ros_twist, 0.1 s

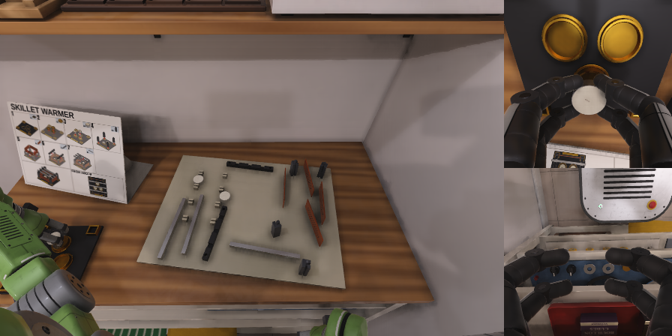R 172 -189 768, 1 0 -100, 0 100 0, 34, tips 19 -25 130, 18 25 131, -18 25 131, -18 -25 130. L 411 579 935, 10 -1 -99, 1 100 -1, 10, tips 20 13 146, 18 -13 146, -18 -15 146, -18 18 146. Base. Head 0 49. Camera 109 2 1594, 66 0 -75, 0 -100 0

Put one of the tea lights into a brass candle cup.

right_twist: {linear: {x: 0.000, y: 0.000, z: 0.000}, angular: {x: 0.00, y: 0.00, z: 0.00}}
right_gripper: {position: 0.034}
right_thumb: {thumb_x: 0.000, thumb_y: 0.000, thumb_z: 0.000}
right_index: {index_x: 0.000, index_y: 0.000, index_z: 0.000}
right_middle: {middle_x: 0.000, middle_y: 0.000, middle_z: 0.000}
right_ring: {ring_x: 0.000, ring_y: 0.000, ring_z: 0.000}
left_twist: {linear: {x: -0.007, y: 0.008, z: -0.030}, angular: {x: 0.00, y: 0.00, z: 0.00}}
left_gripper: {position: 0.000}
left_thumb: {thumb_x: 0.000, thumb_y: 0.000, thumb_z: 0.000}
left_index: {index_x: 0.000, index_y: 0.000, index_z: 0.000}
left_middle: {middle_x: 0.000, middle_y: 0.000, middle_z: 0.000}
left_ring: {ring_x: 0.000, ring_y: 0.000, ring_z: 0.000}
cmd_vel: {linear: {x: 0.000, y: 0.000}, angular: {z: 0.00}}
head: {pan: 0.00, tilt: 0.00}
